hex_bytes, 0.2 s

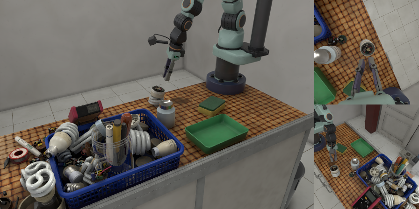R 28 377 874, -26 96 10, -29 -18 94, 12. Camera 508, -1 50 87, 100 2 0

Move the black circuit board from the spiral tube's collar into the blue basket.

8017EA8C2800800800DED
